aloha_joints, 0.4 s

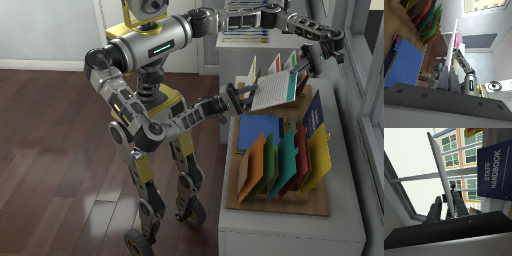R joints 60 4 -105 99 -63 -70 19, 407 176 1089, 70 59 40, 34 22 -91, 30. L joints 87 61 -90 62 -17 96 -23, 473 292 1141, -12 -95 -28, -34 -22 91, 3. Torso joints 468. Base. Camera 1175 -778 1894, -60 51 -62, 67 74 -5
[1.522, 1.068, -1.572, 1.080, -0.289, 1.667, -0.393, 0.03, 1.045, 0.072, -1.839, 1.735, -1.105, -1.221, 0.333, 0.27, 0.468, 0.000, 0.000, 0.000]

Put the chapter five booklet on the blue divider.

[1.521, 1.068, -1.571, 1.080, -0.287, 1.668, -0.394, 0.00, 1.046, 0.072, -1.838, 1.734, -1.103, -1.219, 0.333, 0.00, 0.468, 0.000, 0.000, 0.000]
